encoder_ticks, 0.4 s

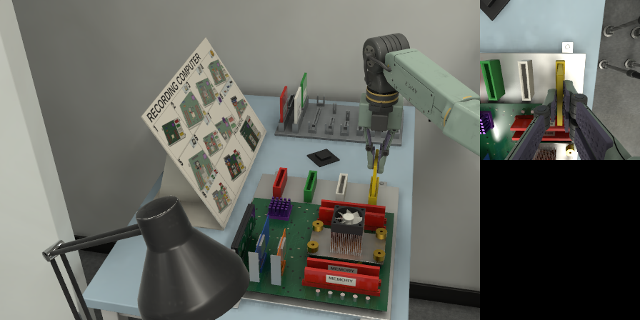R joints -82 96 77 137 77 94 34, 537 71 108, 1 0 -100, -100 0 -1, 8. Torso joints 618. Base. Camera 512 1165 809, 24 -81 -54, -97 -25 -5
1112,3137,2929,3612,2926,3118,2430,8,618,0,0,2048

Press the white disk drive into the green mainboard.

1112,3138,2926,3610,2922,3120,2432,18,618,0,0,2048
